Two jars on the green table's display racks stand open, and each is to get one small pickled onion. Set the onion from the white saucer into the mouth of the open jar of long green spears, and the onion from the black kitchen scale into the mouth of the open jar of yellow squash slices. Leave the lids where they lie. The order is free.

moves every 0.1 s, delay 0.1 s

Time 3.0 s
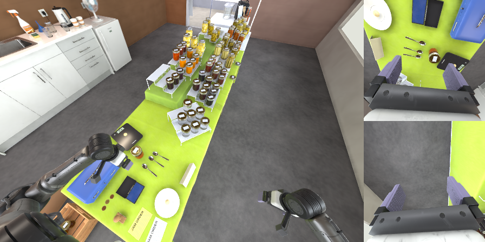C555 R602665255500600500411500545094e618614175 L426646297500600500411500545094e361624253 E527555

B513500500
hold
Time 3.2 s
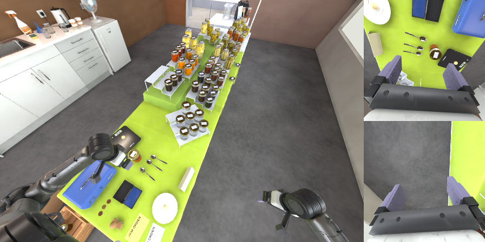C555 R602665256500600500411500545094e618614175 L426646298500600500411500545094e361624253 E527555

hold
hold
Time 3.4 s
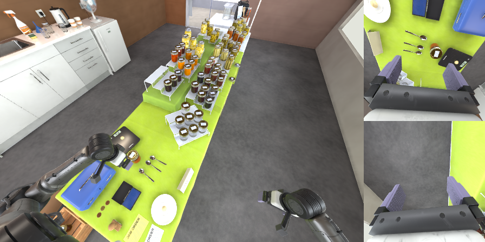C555 R602665255500600500411500545094e618614175 L426646297500600500411500545094e361624253 E527555

hold
hold
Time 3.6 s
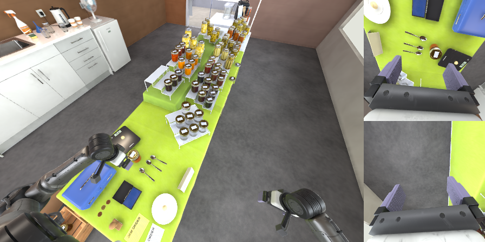C555 R601665255500600500411500545094e618614176 L425646297500600500411500545094e361624253 E527555

hold
hold
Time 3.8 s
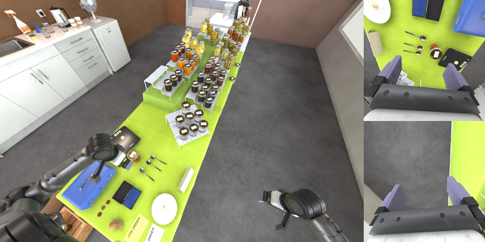C555 R602665255500600500411500545094e618614175 L426646297500600500411500545094e361624253 E527555

R491501500502497500460 L495504508502497500460e494492500
R479503500503494500460 L490508516504494500460e487483501
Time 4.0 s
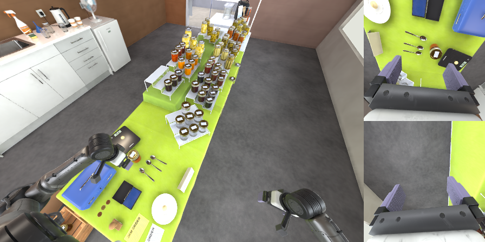C555 R602665255500600500411500545094e618614175 L426646297500600500411500545094e361624253 E527555

R467505500504493500460 L484511523504493500460e484477504
R460506500505493500500 L482513527504494499500e488482502
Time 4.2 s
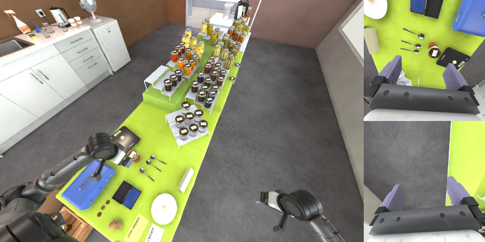C555 R597666255500600502409499541094e618615175 L423648301500600503409499541094e359621253 E527555

R454507499505492500460 L482514528505494499460e495493498
R450508498504492499500 L482514528505493499463
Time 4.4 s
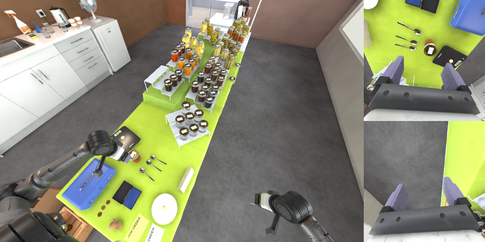C555 R589667255500600506407498536076e616618175 L420651307500600506407498537081e356617254 E527555

R447508499504492500500 L482514528505493499500
R447507500504492500500 L481514529505493500500
